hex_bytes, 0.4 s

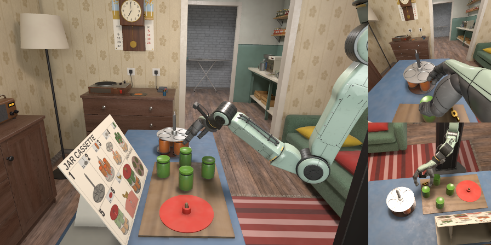R 28 415 979, -61 77 15, 24 -1 97, 65, tips 20 14 148, 31 99 150, 8 98 150, -13 48 79. Base. Camera 563, 1 33 94, 100 -2 0

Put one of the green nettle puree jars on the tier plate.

79577F8A87F981B8036D3800800800800800800800800800800800800800800800
